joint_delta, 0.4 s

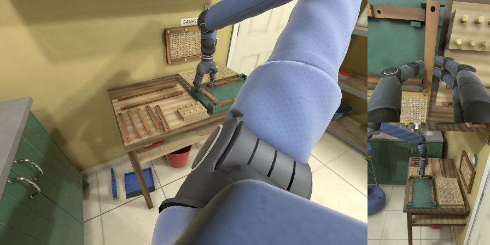R joints 21 121 -49 102 -60 23 36, 367 -891 81, 0 0 -100, 59 81 0, 19, tips 0 -21 176, 15 20 178, -15 20 178. Torso joints 560. Base. Head -63 42. Camera 90 -84 582, 34 -66 -67, -89 -45 0

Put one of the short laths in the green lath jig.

R501500496501503495500485t500513495i500490497m500490496
